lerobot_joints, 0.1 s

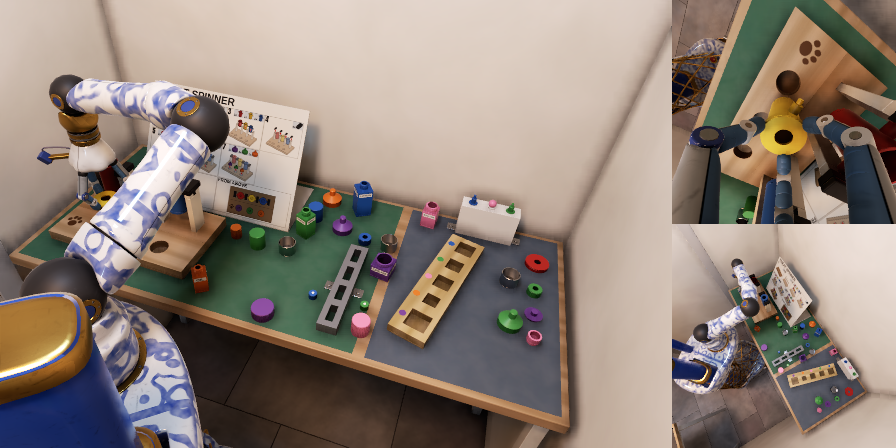R joints -121 -66 -92 107 -68 82 84, 499 -38 122, 0 0 -100, 79 -61 0, 48, tips 0 -32 146, 28 16 146, -28 16 146. Torso joints 532. Base. Camera -513 -164 838, 69 -31 -66, -37 -93 5
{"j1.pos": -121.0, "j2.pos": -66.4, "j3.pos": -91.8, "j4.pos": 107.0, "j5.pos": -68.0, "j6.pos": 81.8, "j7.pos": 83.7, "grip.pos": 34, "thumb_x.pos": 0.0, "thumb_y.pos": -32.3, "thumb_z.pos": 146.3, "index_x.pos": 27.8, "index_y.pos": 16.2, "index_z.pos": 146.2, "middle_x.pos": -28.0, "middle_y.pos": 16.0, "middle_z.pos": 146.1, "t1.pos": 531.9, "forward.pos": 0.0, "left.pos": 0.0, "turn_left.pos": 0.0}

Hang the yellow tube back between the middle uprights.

{"j1.pos": -121.0, "j2.pos": -66.4, "j3.pos": -91.8, "j4.pos": 107.1, "j5.pos": -68.0, "j6.pos": 81.7, "j7.pos": 83.7, "grip.pos": 24, "thumb_x.pos": 0.0, "thumb_y.pos": -25.5, "thumb_z.pos": 144.6, "index_x.pos": 17.9, "index_y.pos": 11.0, "index_z.pos": 143.5, "middle_x.pos": -19.4, "middle_y.pos": 11.4, "middle_z.pos": 143.4, "t1.pos": 531.9, "forward.pos": 0.1, "left.pos": 0.1, "turn_left.pos": 0.0}
